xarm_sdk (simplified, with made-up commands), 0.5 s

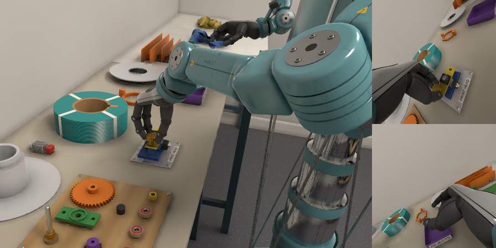R 241 -380 187, 67 63 -39, 68 -74 -2, 22, tips 15 21 124, 15 73 125, 6 44 74. L 437 18 67, 0 0 -100, -71 70 0, 18, tips 14 -30 124, 21 -62 125, 4 -63 125. Base. Camera 443 686 450, -10 -88 -46, -99 7 9
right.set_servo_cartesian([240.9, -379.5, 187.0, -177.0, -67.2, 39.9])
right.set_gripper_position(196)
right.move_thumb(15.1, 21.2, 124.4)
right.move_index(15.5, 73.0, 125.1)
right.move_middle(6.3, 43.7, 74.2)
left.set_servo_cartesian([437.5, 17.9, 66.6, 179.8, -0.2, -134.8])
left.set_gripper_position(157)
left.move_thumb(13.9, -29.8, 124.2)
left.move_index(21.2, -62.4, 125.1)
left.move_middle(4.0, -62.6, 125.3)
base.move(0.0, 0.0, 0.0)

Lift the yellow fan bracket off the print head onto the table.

right.set_servo_cartesian([240.7, -379.7, 186.9, -177.0, -67.2, 39.9])
right.set_gripper_position(199)
right.move_thumb(15.3, 20.9, 124.4)
right.move_index(15.7, 73.0, 124.9)
right.move_middle(6.2, 43.7, 74.9)
left.set_servo_cartesian([441.3, 16.8, 67.9, 180.0, 0.1, -71.7])
left.set_gripper_position(24)
left.move_thumb(16.7, -48.3, 118.7)
left.move_index(20.5, -51.1, 122.0)
left.move_middle(4.4, -56.8, 123.2)
base.move(-0.2, -0.1, 0.0)
